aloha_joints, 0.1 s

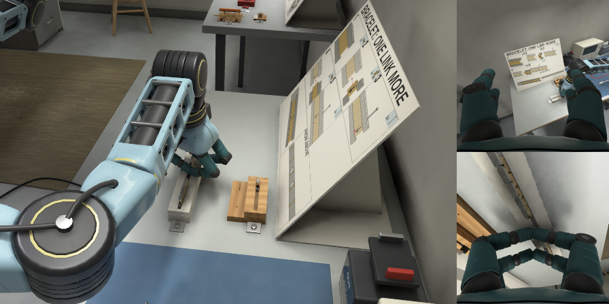R joints 79 6 -75 81 -107 90 108, 492 73 22, 12 17 -98, -80 60 0, 0, tips 19 -5 108, 19 6 108, -19 6 109, -19 -6 109. L joints 16 75 50 126 105 -80 94, 386 309 393, 84 -46 -30, -51 -85 -15, 112, tips 19 66 131, 19 -66 131, -19 -66 131, -19 66 131. Torso joints 591. Base. Camera 461 -543 527, 11 79 -60, 99 -11 3
[0.281, 1.310, 0.871, 2.199, 1.828, -1.393, 1.640, 1.00, 0.019, 0.066, 0.131, 0.019, -0.066, 0.131, -0.019, -0.066, 0.131, -0.019, 0.066, 0.131, 1.378, 0.112, -1.306, 1.406, -1.866, 1.575, 1.882, 0.00, 0.019, -0.005, 0.108, 0.019, 0.006, 0.108, -0.019, 0.006, 0.109, -0.019, -0.006, 0.109, 0.591, 0.000, 0.000, 0.000]

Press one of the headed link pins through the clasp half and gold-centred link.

[0.282, 1.311, 0.872, 2.199, 1.829, -1.393, 1.641, 1.00, 0.019, 0.066, 0.131, 0.019, -0.066, 0.131, -0.019, -0.066, 0.131, -0.019, 0.066, 0.131, 1.385, 0.112, -1.300, 1.406, -1.861, 1.580, 1.883, 0.00, 0.019, -0.003, 0.107, 0.019, 0.003, 0.106, -0.019, 0.002, 0.107, -0.019, -0.002, 0.107, 0.591, 0.000, 0.000, 0.000]
